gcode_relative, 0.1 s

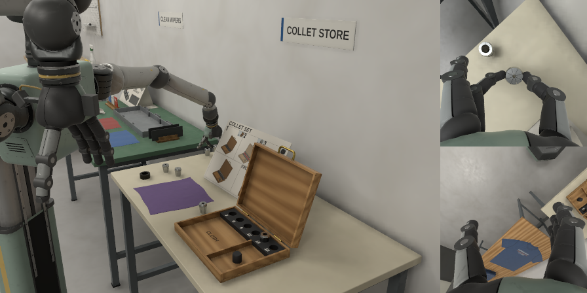R 482 -467 526, 0 0 -100, 0 100 0, 126, tips 0 -75 145, 23 74 147, 0 74 147, -23 74 147. L 308 906 79, -1 43 -90, 100 1 -1, 26, tips 0 23 145, 23 -82 144, 0 -21 146, -23 -89 140. Base. Camera 882 -982 788, -26 90 -34, 96 28 -1

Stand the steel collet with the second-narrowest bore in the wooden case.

T2 G91 G1 X-1.4 Y-1.2 Z4.2 A0.0 B0.0 C0.2 S11.7
